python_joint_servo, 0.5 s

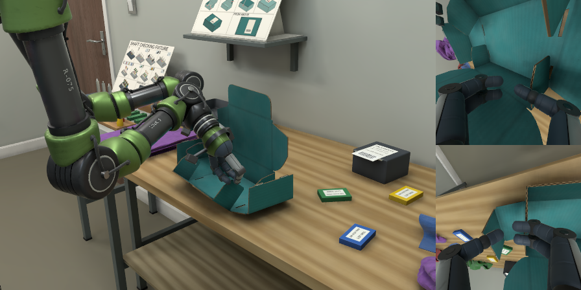R joints -27 1 103 -56 -108 -70, 490 -154 95, 32 -19 -93, 5 98 -18, 13, tips 0 -16 129, 12 14 130, -12 15 130. L joints -6 14 85 3 -84 -84, 601 62 81, 19 -71 -68, 18 71 -68, 16, tips 0 17 129, 12 -16 130, -12 -16 130. Torso joints 676. Base. Camera -68 -1004 575, 48 80 -35, 85 -53 -4
right.servo_j([-0.479, 0.020, 1.792, -0.970, -1.885, -1.230])
right.gripper.move(0.013)
right.move_thumb(0.000, -0.016, 0.129)
right.move_index(0.012, 0.014, 0.130)
right.move_middle(-0.012, 0.015, 0.130)
left.servo_j([-0.108, 0.242, 1.491, 0.060, -1.466, -1.467])
left.gripper.move(0.016)
left.move_thumb(0.000, 0.017, 0.129)
left.move_index(0.012, -0.016, 0.130)
left.move_middle(-0.012, -0.016, 0.130)
torso.move(0.676)
base.move(0.000, 0.000, 0.000)

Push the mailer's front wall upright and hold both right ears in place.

right.servo_j([-0.477, 0.024, 1.783, -0.971, -1.880, -1.228])
right.move_thumb(0.000, -0.015, 0.130)
right.move_index(0.012, 0.014, 0.131)
left.servo_j([-0.101, 0.246, 1.458, 0.082, -1.444, -1.478])
left.gripper.move(0.029)
left.move_thumb(0.000, 0.030, 0.135)
left.move_index(0.012, -0.015, 0.130)
left.move_middle(-0.012, -0.015, 0.130)
